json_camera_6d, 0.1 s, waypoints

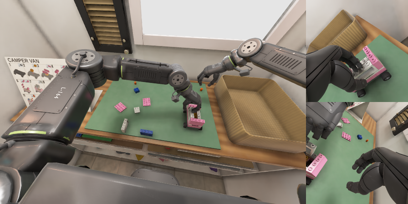R 271 -95 530, 1 62 78, -95 -24 20, 28, tips 13 19 104, 20 59 105, 5 59 105, -8 34 56, -18 33 50. L 177 37 495, -1 65 76, -99 -13 10, 24, tips 12 -20 104, 20 -57 106, 6 -57 106, -8 -34 54, -18 -33 49. Base. Head 8 51. Camera 539, 0 -62 -78
{"right": {"position": [0.271, -0.095, 0.530], "rotation": [-0.308, 0.746, -0.591, -0.951, -0.238, 0.195], "gripper": 0.028, "thumb": [0.013, 0.019, 0.104], "index": [0.020, 0.059, 0.105], "middle": [0.005, 0.059, 0.105], "ring": [-0.008, 0.034, 0.056], "little": [-0.018, 0.033, 0.050]}, "left": {"position": [0.177, 0.037, 0.495], "rotation": [-0.165, 0.750, -0.640, -0.986, -0.130, 0.101], "gripper": 0.024, "thumb": [0.012, -0.020, 0.104], "index": [0.020, -0.057, 0.106], "middle": [0.006, -0.057, 0.106], "ring": [-0.008, -0.034, 0.054], "little": [-0.018, -0.033, 0.049]}, "base": [0.000, 0.000, 0.000], "head": [0.148, 0.895]}

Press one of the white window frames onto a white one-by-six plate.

{"right": {"position": [0.271, -0.095, 0.529], "rotation": [-0.308, 0.746, -0.591, -0.951, -0.238, 0.196], "gripper": 0.028, "thumb": [0.013, 0.019, 0.105], "index": [0.020, 0.059, 0.105], "middle": [0.005, 0.060, 0.105], "ring": [-0.009, 0.034, 0.055], "little": [-0.017, 0.033, 0.050]}, "left": {"position": [0.176, 0.038, 0.495], "rotation": [-0.164, 0.750, -0.640, -0.986, -0.130, 0.101], "gripper": 0.024, "thumb": [0.012, -0.020, 0.104], "index": [0.020, -0.057, 0.106], "middle": [0.006, -0.057, 0.106], "ring": [-0.008, -0.034, 0.056], "little": [-0.018, -0.033, 0.050]}, "base": [0.000, 0.000, 0.000], "head": [0.146, 0.895]}
